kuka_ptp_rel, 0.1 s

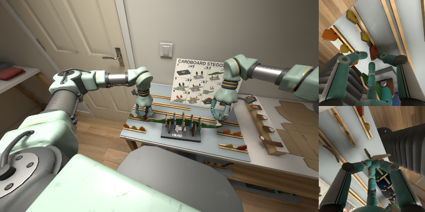R joints 99 20 -110 74 -102 119 57, 490 -140 153, -42 -9 -90, -63 74 22, 1, tips 0 -10 145, 6 4 144, -8 4 145. L joints 79 49 -87 110 -127 110 34, 432 242 76, -13 -2 -99, 98 14 -13, 24, tips 0 21 147, 17 -10 146, -17 -10 146. Torso joints 353. Base. Camera 100 29 585, 62 23 -75, 35 -94 0

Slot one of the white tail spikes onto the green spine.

R: GRIP(0.3)
L: PTP_REL {A1 -0.16, A2 -0.03, A3 -0.01, A4 -0.36, A5 0.20, A6 -0.15, A7 -0.23}
L: GRIP(24.6)
